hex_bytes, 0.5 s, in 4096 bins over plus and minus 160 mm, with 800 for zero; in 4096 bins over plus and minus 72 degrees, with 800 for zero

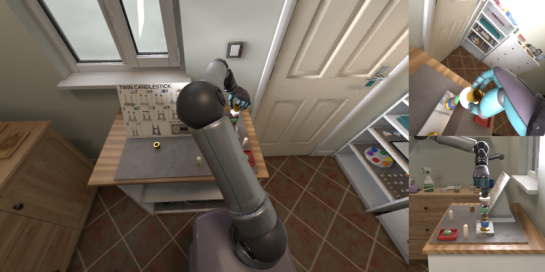R 164 528 603, -1 100 0, 100 1 6, 35, tips 14 21 124, 24 71 126, 6 71 125, -10 42 57, -22 41 52. Base. Head -4 52. Camera 753, 0 78 62, 100 0 0

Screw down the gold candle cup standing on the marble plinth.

7F67FD80B80480324E9F280D8028008008008008008008008057E38568077ED839800800800800800
